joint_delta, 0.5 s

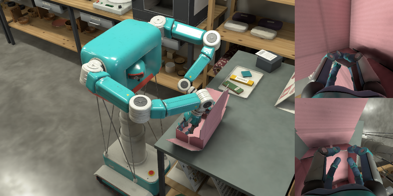R joints 82 26 -73 68 95 -103 -80, 469 -117 97, -32 -15 -94, -73 67 13, 28, tips 0 -21 123, 21 0 123, 0 21 123, -21 0 123. L joints 83 32 -109 113 14 -86 171, 506 113 51, 86 4 -51, -33 -72 -61, 0, tips 0 6 121, 7 0 122, 0 -8 122, -8 0 122. Torso joints 424. Base. Camera 1000 -1045 1206, -48 59 -65, 80 59 -6

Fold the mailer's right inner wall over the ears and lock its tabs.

R517511487509524502503501t500500500i500500500m500501500r500500500 L490489489492479484510499t500474477i461498457m500539455r539498458 B500500500
